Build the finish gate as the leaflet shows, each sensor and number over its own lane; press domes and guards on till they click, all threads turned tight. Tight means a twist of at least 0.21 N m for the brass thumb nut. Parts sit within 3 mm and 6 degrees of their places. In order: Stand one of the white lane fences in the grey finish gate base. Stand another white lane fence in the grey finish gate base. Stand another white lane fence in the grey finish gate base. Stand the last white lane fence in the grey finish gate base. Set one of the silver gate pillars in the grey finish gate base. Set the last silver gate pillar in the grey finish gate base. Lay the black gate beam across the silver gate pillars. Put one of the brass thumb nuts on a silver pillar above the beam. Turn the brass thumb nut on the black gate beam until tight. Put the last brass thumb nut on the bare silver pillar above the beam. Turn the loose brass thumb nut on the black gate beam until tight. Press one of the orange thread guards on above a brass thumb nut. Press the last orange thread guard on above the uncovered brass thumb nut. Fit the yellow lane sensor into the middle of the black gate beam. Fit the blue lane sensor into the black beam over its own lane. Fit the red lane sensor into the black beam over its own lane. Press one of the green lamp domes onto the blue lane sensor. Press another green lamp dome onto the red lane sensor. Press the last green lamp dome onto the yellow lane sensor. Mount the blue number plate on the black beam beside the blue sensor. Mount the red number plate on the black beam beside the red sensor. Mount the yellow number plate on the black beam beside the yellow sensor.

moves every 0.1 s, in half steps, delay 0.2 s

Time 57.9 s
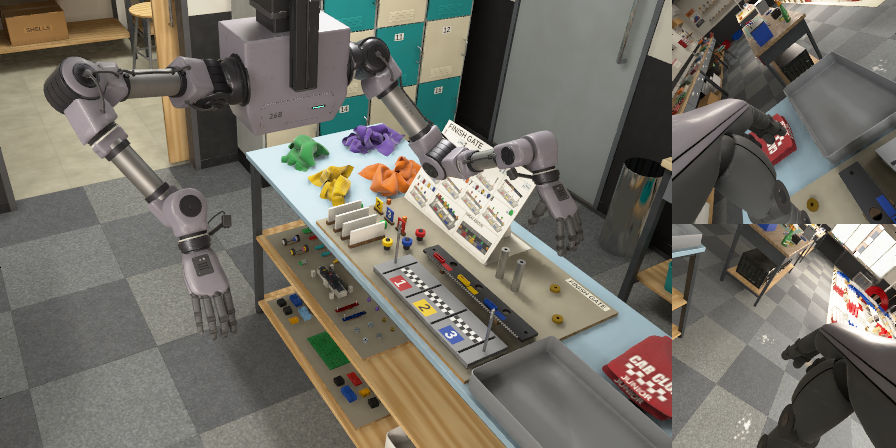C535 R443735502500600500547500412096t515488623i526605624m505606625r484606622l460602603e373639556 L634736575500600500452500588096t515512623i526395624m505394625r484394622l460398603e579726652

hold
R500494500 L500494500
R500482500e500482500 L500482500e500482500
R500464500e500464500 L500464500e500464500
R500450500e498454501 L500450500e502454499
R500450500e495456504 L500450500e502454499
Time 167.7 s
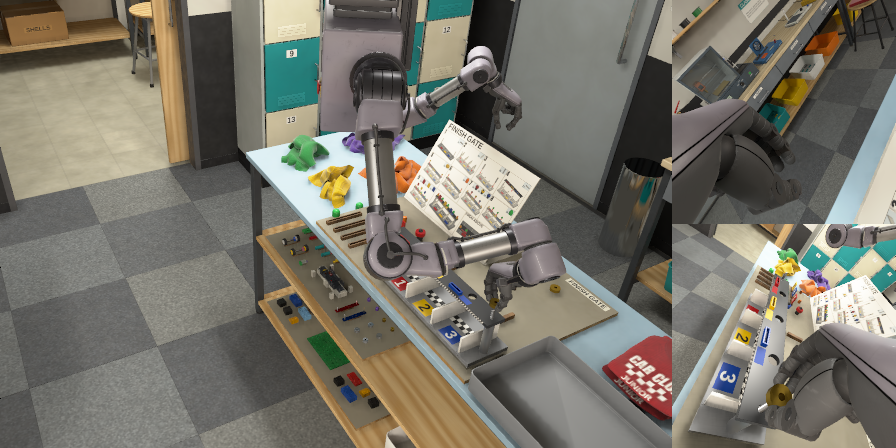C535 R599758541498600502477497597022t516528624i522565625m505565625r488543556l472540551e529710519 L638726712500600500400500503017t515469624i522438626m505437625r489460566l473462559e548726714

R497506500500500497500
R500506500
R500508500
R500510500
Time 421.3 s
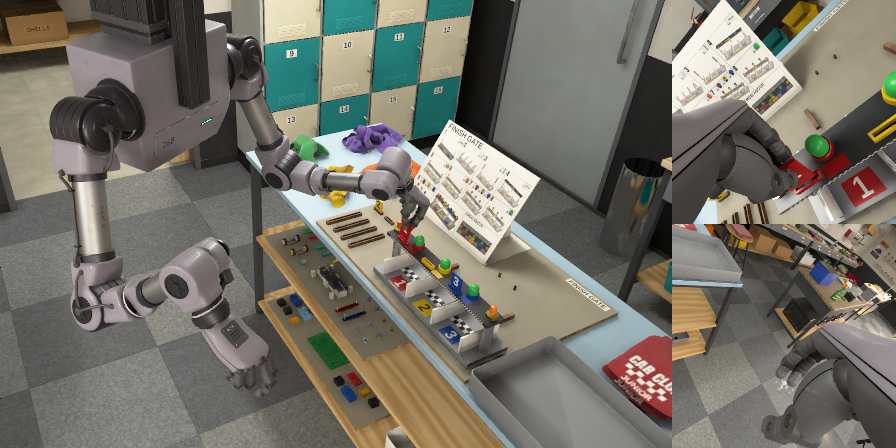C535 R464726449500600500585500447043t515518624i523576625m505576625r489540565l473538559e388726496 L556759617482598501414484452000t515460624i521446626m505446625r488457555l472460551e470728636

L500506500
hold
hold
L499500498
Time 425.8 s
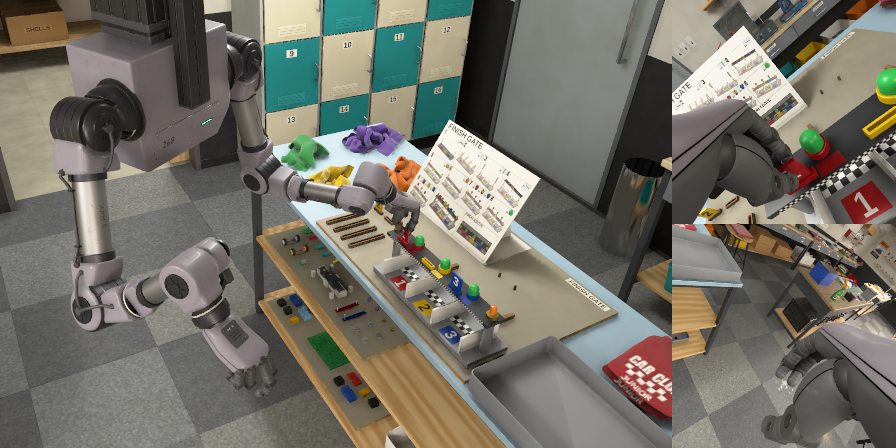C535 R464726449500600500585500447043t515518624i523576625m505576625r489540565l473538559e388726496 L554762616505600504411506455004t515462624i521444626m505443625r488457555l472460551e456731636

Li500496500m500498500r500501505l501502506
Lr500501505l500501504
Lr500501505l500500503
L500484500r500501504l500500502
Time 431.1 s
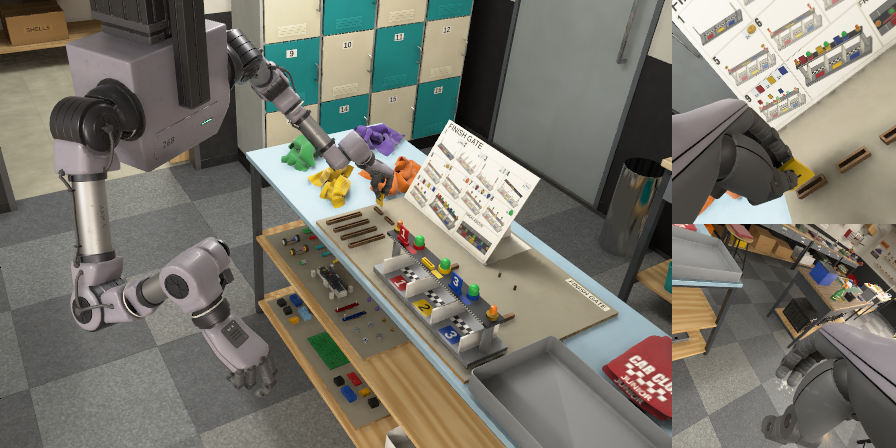C535 R464726449500600500585500447043t515518624i523576625m505576625r489540565l473538559e388726496 L546785703500600501412500452000t515460624i521446625m505446625r489460559l473462554e458688699

hold
L518490474r500499499l500499498
L535478446500500503500
L551466422501500504500
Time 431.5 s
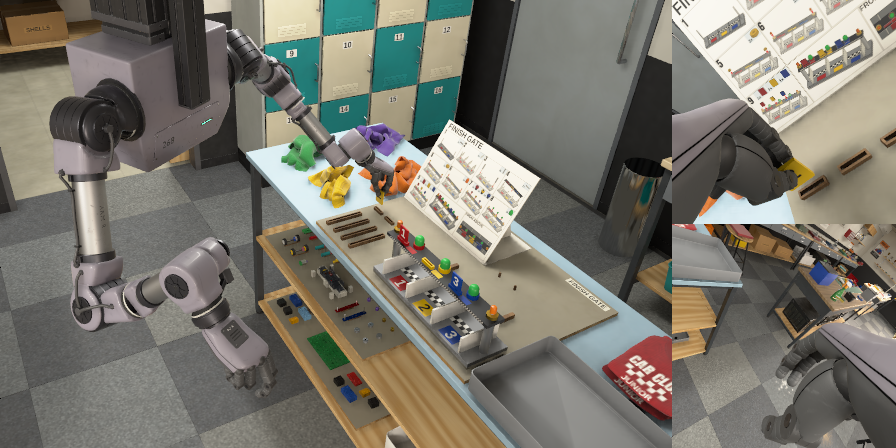C535 R464726449500600500585500447043t515518624i523576625m505576625r489540565l473538559e388726496 L546785703500600501412500452000t515460624i521446625m505446625r488459557l473461553e459689698

L556462415502500506500
L558460405
L558460402501500504500
L553460402502500506500
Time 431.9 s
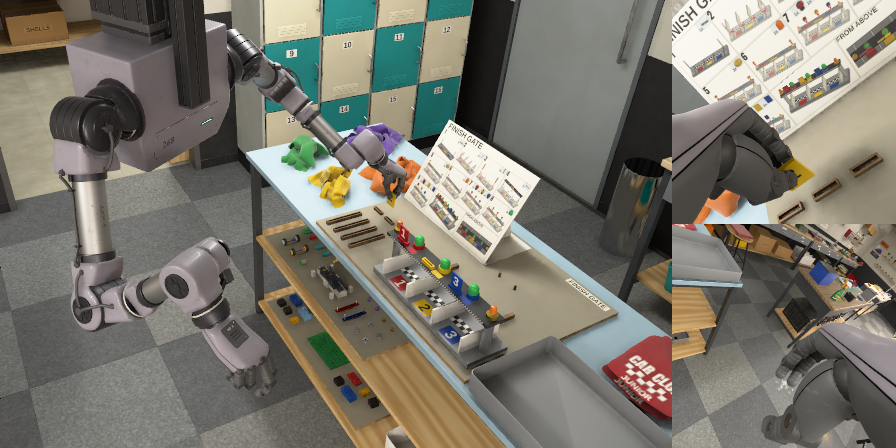C535 R464726449500600500585500447043t515518624i523576625m505576625r489540565l473538559e388726496 L558777684497600501412498452000t515460624i521446625m505446625r488458557l472461551e465695693

L547460401502502506500
L542458398501502504500
L535460399501500504500
L529460396502500506500
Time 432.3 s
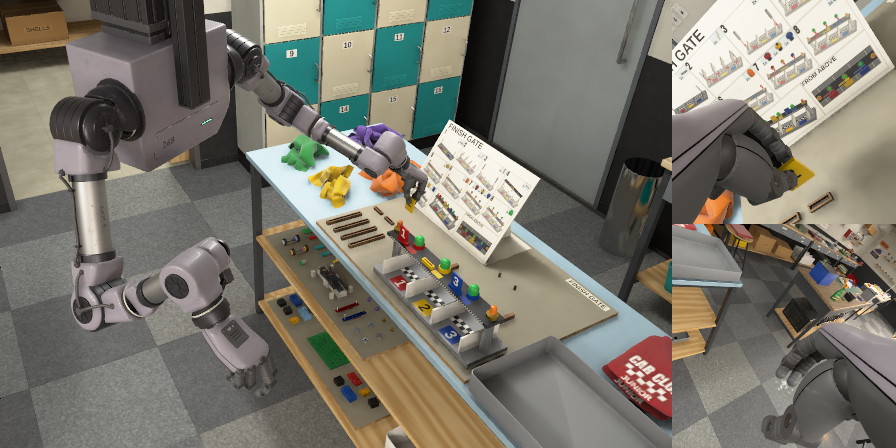C535 R464726449500600500585500447043t515518624i523576625m505576625r489540565l473538559e388726496 L568769665493600502412495453000t515460624i521446625m505446625r488458557l472461551e472709677

L522458394
L518458392501502504500
L512458392502502506500
L505460390502500506500
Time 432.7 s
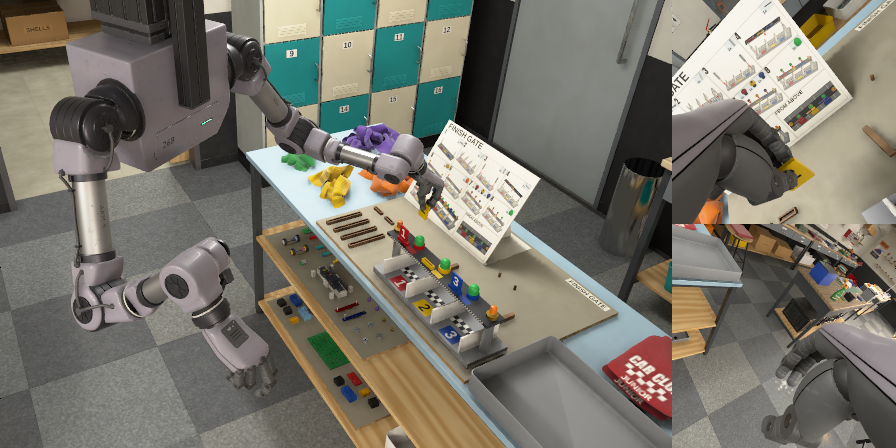C535 R464726449500600500585500447043t515518624i523576625m505576625r489540565l473538559e388726496 L574759640490599503412493453000t515460624i521446625m505446625r488458557l472461551e480718655

L498460391502500506500
L492462393
L488460391501500504500
L484462392502500506500
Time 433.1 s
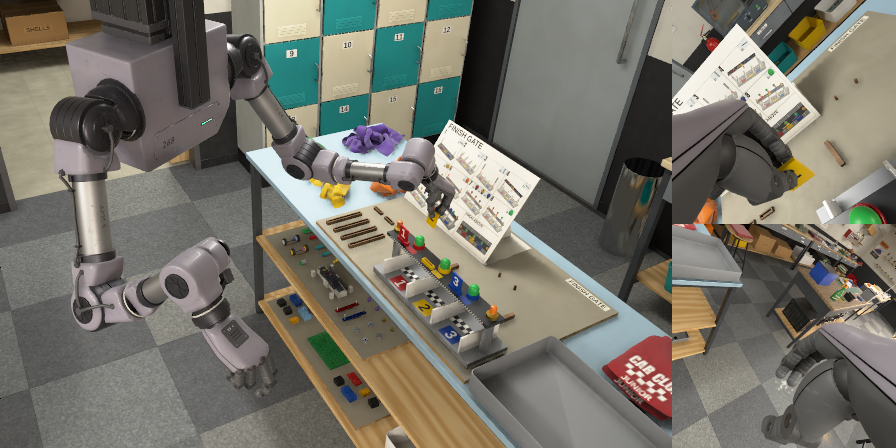C535 R464726449500600500585500447043t515518624i523576625m505576625r489540565l473538559e388726496 L574751620486599505412490453000t515460624i521446625m505446625r488458557l472461551e485722630

L482468394502502506500
L485504415
L489544438501500504500
L493566467
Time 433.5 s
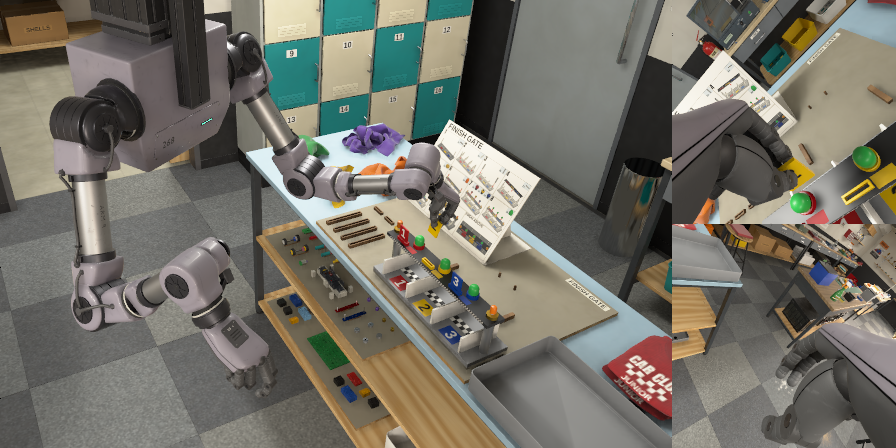C535 R464726449500600500585500447043t515518624i523576625m505576625r489540565l473538559e388726496 L571744597483598506412488454000t515460624i521446625m505446625r488458556l472461551e485720609

L498564489500500500500
L498540501
L500514500
hold
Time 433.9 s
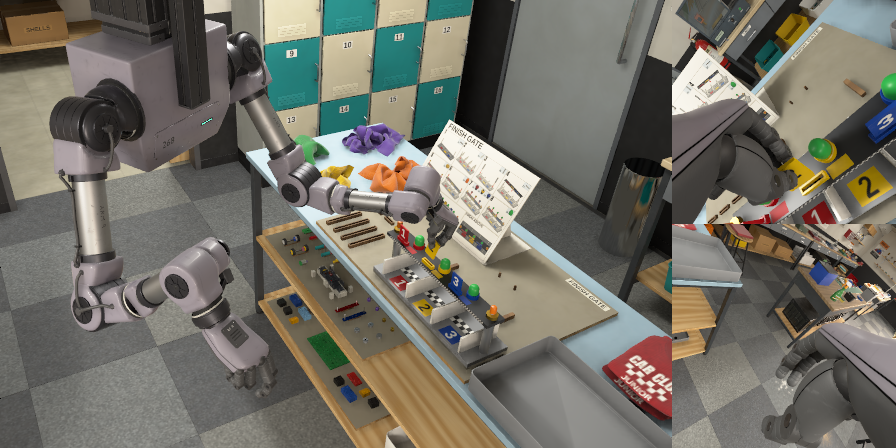C535 R464726449500600500585500447043t515518624i523576625m505576625r489540565l473538559e388726496 L569757591481598507412487454000t515460624i521446625m505446625r488458556l472461551e482721606

hold
L500504503
L501508504501500502500
hold
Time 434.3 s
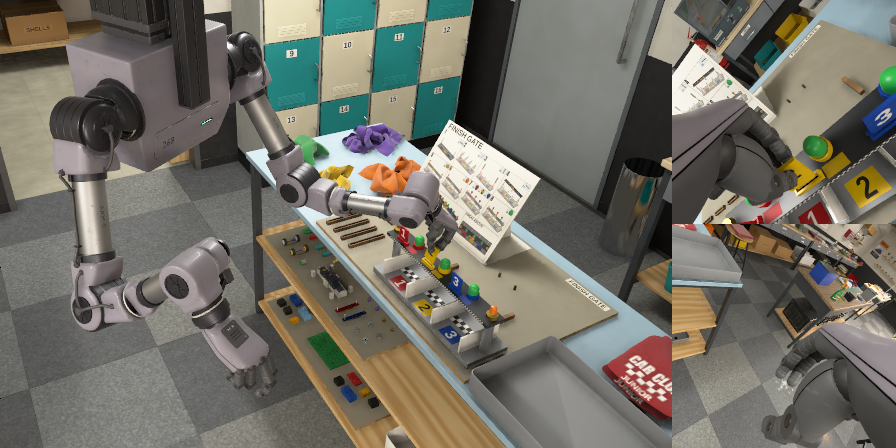C535 R464726449500600500585500447043t515518624i523576625m505576625r489540565l473538559e388726496 L570758591482598507412487454000t515460624i521446625m505446625r488458556l472461551e482721606

L503504500
L500506500
L500506500
hold
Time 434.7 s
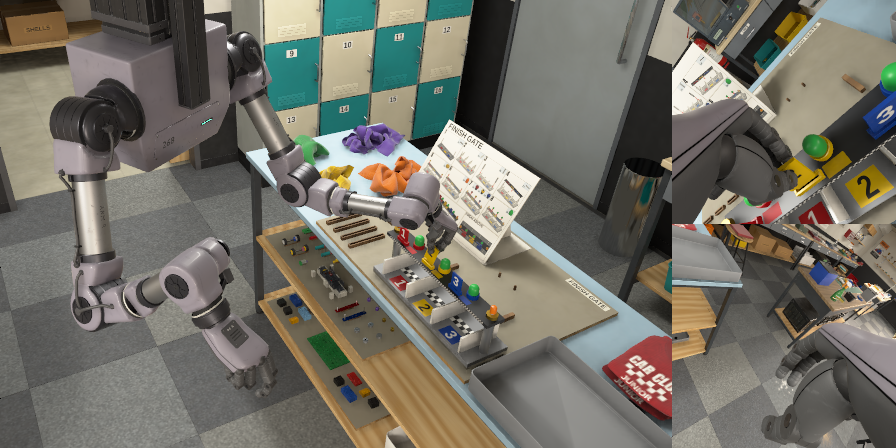C535 R464726449500600500585500447043t515518624i523576625m505576625r489540565l473538559e388726496 L570759591481598507412487454000t515460624i521446625m505446625r488458556l472461551e482721606

hold
hold
L499500498
L499496498
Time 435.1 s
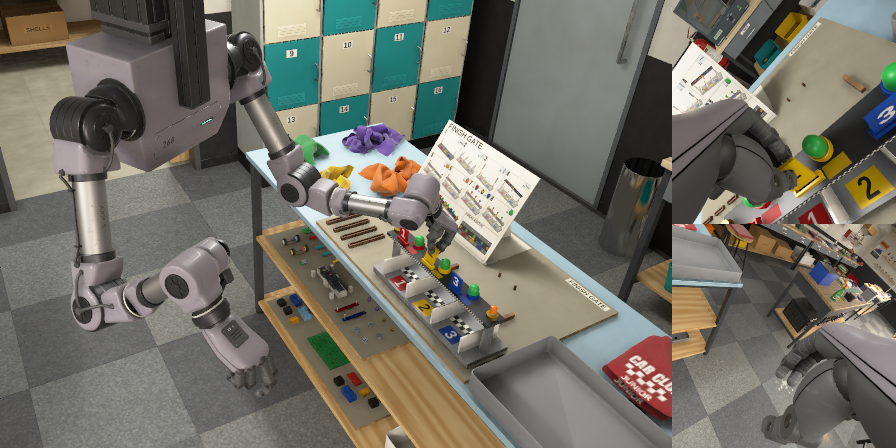C535 R464726449500600500585500447043t515518624i523576625m505576625r489540565l473538559e388726496 L570759591481598507412487454000t514460624i521446625m505446625r488458556l472461551e482721606

hold
L497498500
L497500500
hold
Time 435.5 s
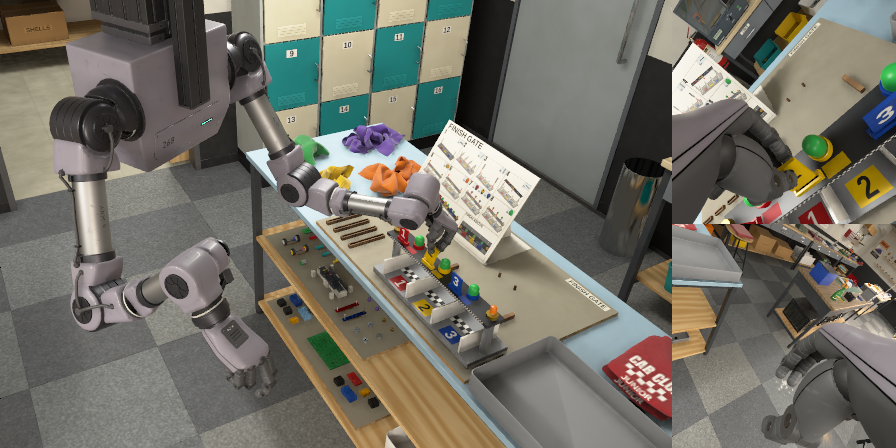C535 R464726449500600500585500447043t515518624i523576625m505576625r489540565l473538559e388726496 L570759591481598507412487454000t515460624i521446625m505446625r488458556l472461551e482721606

hold
L500502500
L500504500
L500506500
L500506500
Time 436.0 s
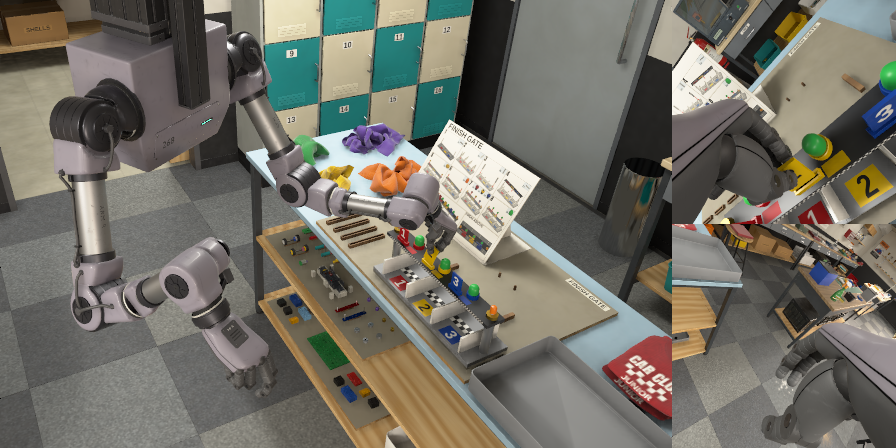C535 R464726449500600500585500447043t515518624i523576625m505576625r489540565l473538559e388726496 L570759591481598507412487454000t515460624i521446625m505446625r488458556l472461551e482721606

hold
hold
hold
L497500497501504492500
L495500497500508482500
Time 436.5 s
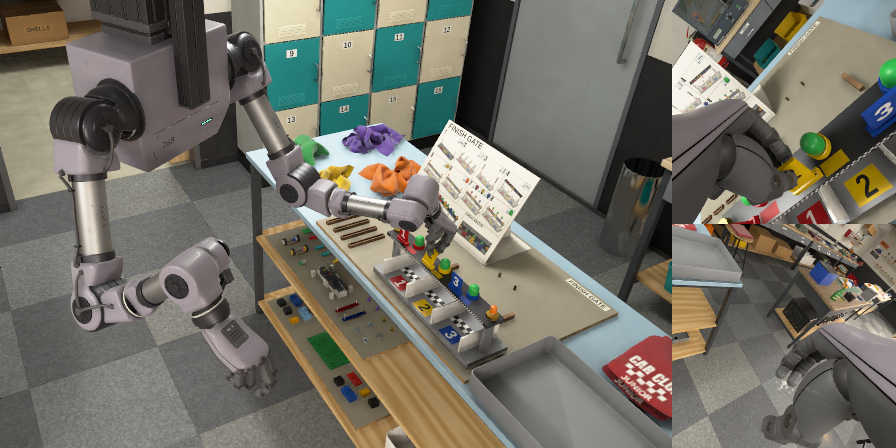C535 R464726449500600500585500447043t515518624i523576625m505576625r489540565l473538559e388726496 L570760591481598507412487454000t514460624i521446625m505446625r488458556l472461551e482721606

L490504498499506477500
L492504499497502479500
L493506501496500480500
L491506502494500481500
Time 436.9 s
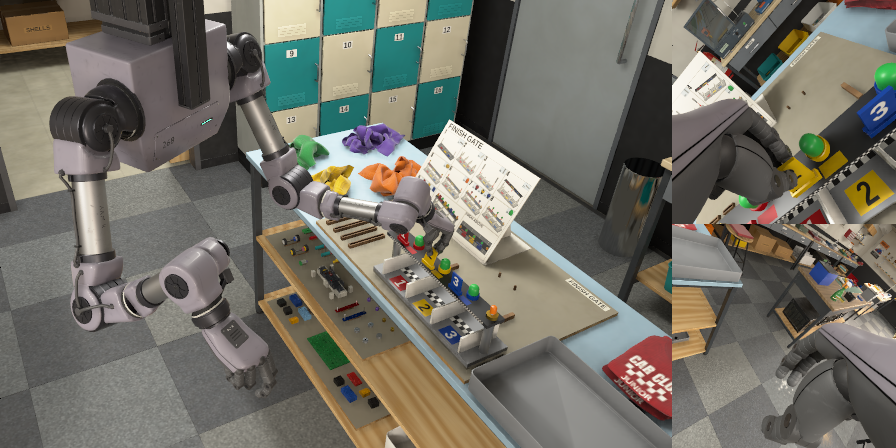C535 R464726449500600500585500447043t515518624i523576625m505576625r489540565l473538559e388726496 L569760591496600507410499457000t515460624i521446625m505446625r488458556l472461551e474725608

L494504502495500488500
hold
hold
hold
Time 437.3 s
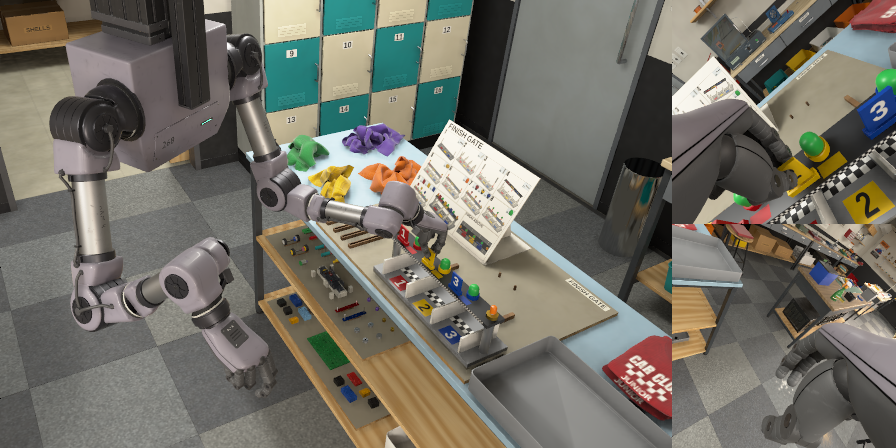C535 R464726449500600500585500447043t515518624i523576625m505576625r489540565l473538559e388726496 L568761591505600504410506457000t515460624i521446625m505446625r488458556l472461551e469727610

L500504500
L500506500
hold
hold
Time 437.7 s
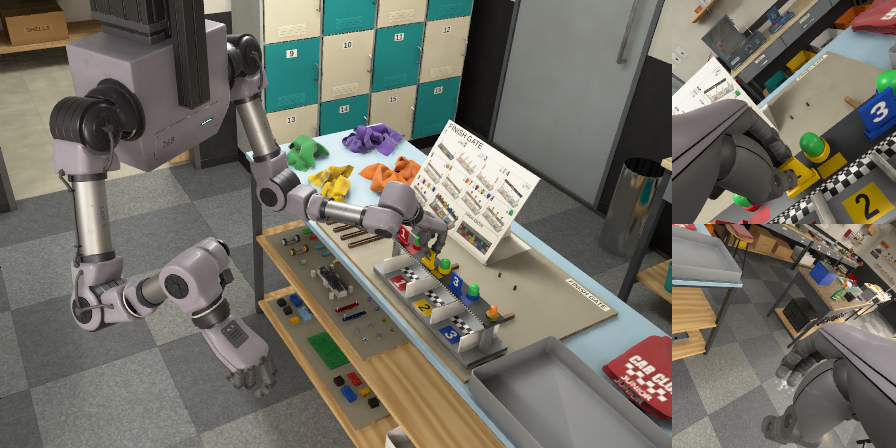C535 R464726449500600500585500447043t515518624i523576625m505576625r489540565l473538559e388726496 L568762591505600504410506457000t515460624i521446625m505446625r488458556l472461551e469727610

hold
Lt501493497i500505498m500504498
Lt500501500i500501500m500501500
Li500499500m500499500
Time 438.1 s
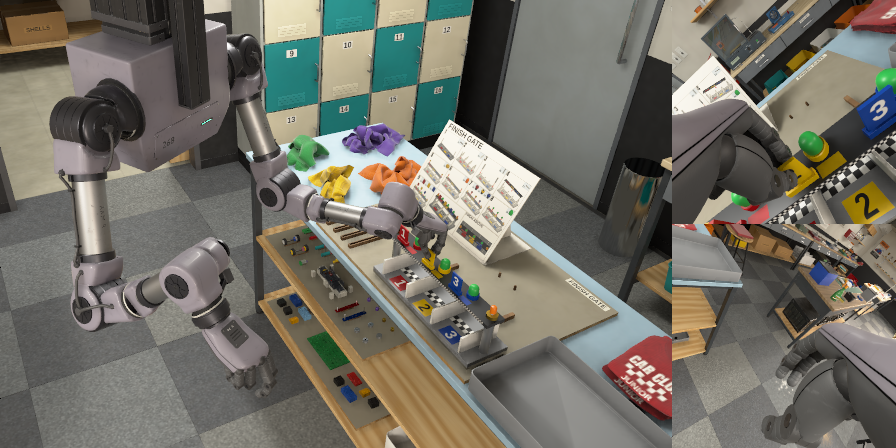C535 R464726449500600500585500447043t515518624i523576625m505576625r489540565l473538559e388726496 L568762591505600504410506457000t515460624i521446625m505446625r488458556l472461551e469727610

hold
Lt500500499i500499500m500498500
Lt500501500i500498500
Lt500505500i501494500m500495500
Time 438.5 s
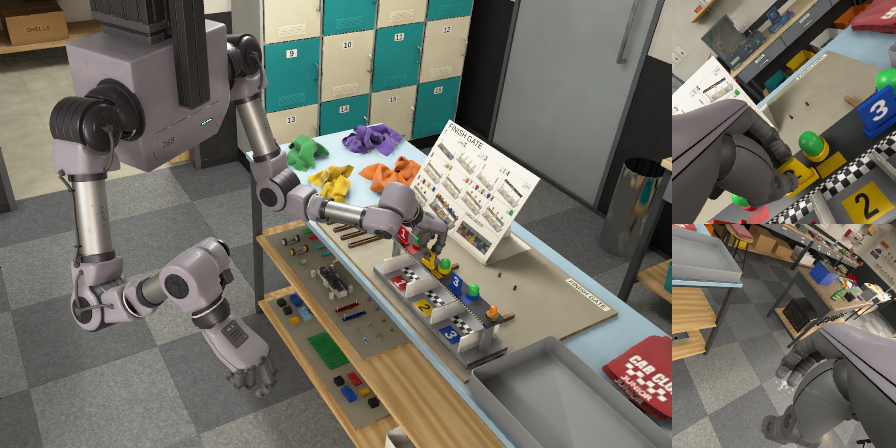C535 R464726449500600500585500447043t515518624i523576625m505576625r489540565l473538559e388726496 L568762591505600504410506457003t514462624i521444626m505444625r488458556l472461551e469727610

Lt500508501i501492500m500493500r500501504l500501504
Lt500506500i501494500r500502506l501502505
Lr500502506l501502505
Lr500501505l500501505
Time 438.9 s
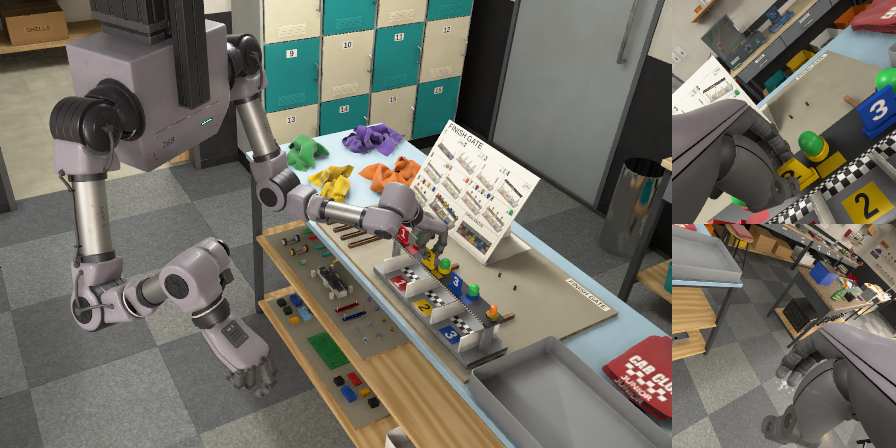C535 R464726449500600500585500447043t515518624i523576625m505576625r489540565l473538559e388726496 L568762591505600504410506457016t514469624i522437625m505438625r489459560l473462554e469727610

Lr500500504
L500488500
L500466500
L500446500
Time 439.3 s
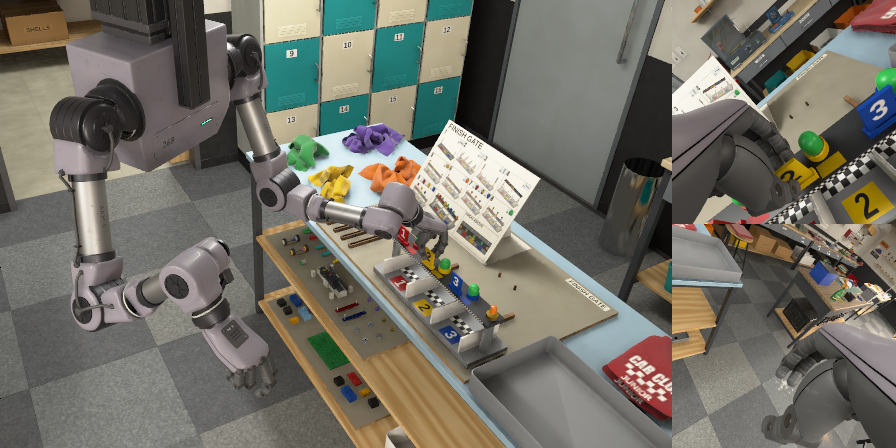C535 R464726449500600500585500447043t515518624i523576625m505576625r489540565l473538559e388726496 L568760591505600504410506457018t514469624i522436625m505437625r489460566l473463559e469727610

L500434500
L500434500
L500442500
L500458500
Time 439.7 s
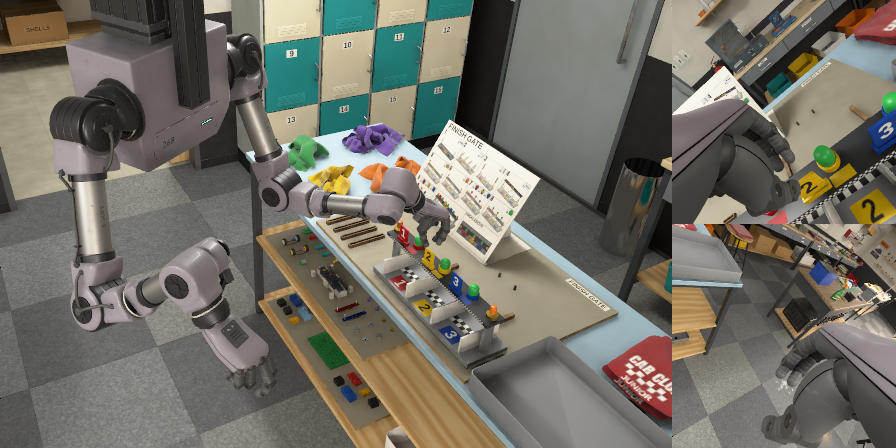C535 R464726449500600500585500447043t515518624i523576625m505576625r489540565l473538559e388726496 L568748591505600504410506457018t514469624i522436625m505437625r489460566l473463559e471726608

hold
L500496500
hold
hold
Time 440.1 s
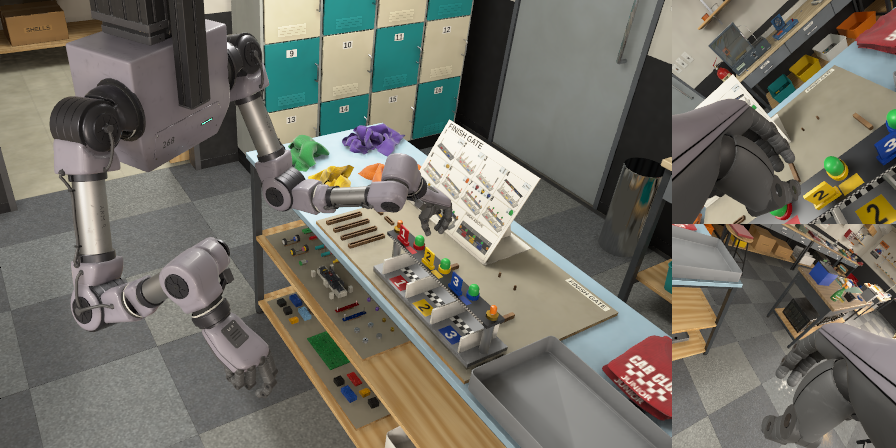C535 R464726449500600500585500447043t515518624i523576625m505576625r489540565l473538559e388726496 L568743591505600504410506457018t514469624i522436625m505437625r489460566l473463559e473725607

hold
hold
hold
hold
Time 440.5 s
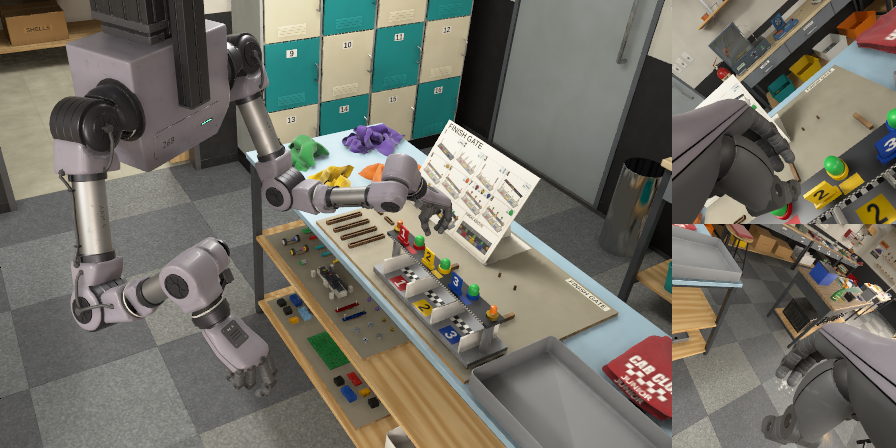C535 R464726449500600500585500447043t515518624i523576625m505576625r489540565l473538559e388726496 L568743591505600504410506457018t514469624i522436625m505437625r489460566l473463559e473725607

hold
hold
hold
hold
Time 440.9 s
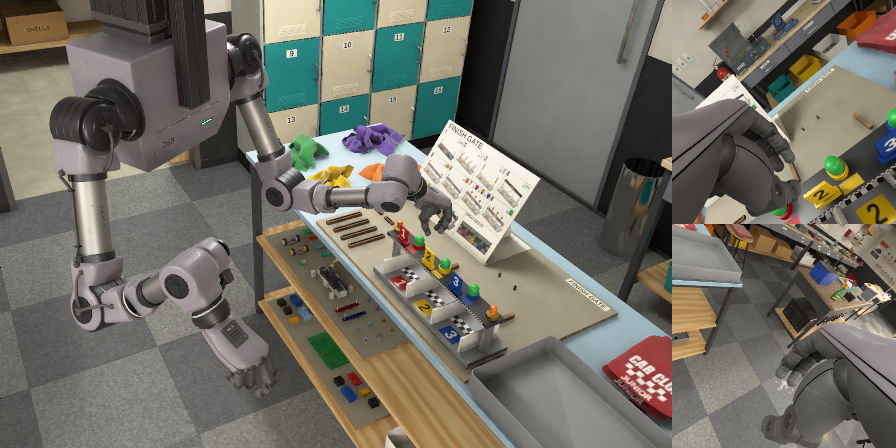C535 R464726449500600500585500447043t515518624i523576625m505576625r489540565l473538559e388726496 L568743591505600504410506457018t514469624i522436625m505437625r489460566l473463559e473725607

done
